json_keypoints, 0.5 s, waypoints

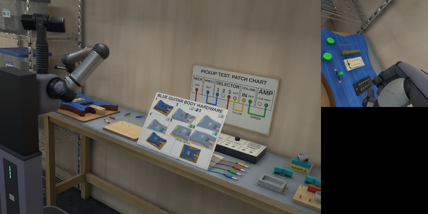R 330 81 197, 0 0 -100, 93 36 0, 6, tips 16 31 91, 14 59 108, 4 39 82, -8 32 70. Base. Camera -936 -1417 655, 80 52 -28, 56 -82 8
{"arm": {"points": [330.1, 80.2, 317.3, 318.3, 76.0, 197.3, 342.3, 85.1, 197.3], "thumb": [15.7, 30.7, 91.1], "index": [14.1, 58.7, 108.3], "middle": [4.4, 39.1, 81.6], "ring": [-8.1, 32.3, 69.6]}, "base": [0.0, 0.0, 0.000]}

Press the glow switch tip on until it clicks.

{"arm": {"points": [330.0, 80.1, 317.2, 283.2, 62.6, 197.1, 377.2, 98.4, 197.4], "thumb": [12.6, -10.1, 103.2], "index": [18.0, 89.0, 104.5], "middle": [3.2, 88.7, 105.4], "ring": [-10.4, 88.7, 101.9]}}
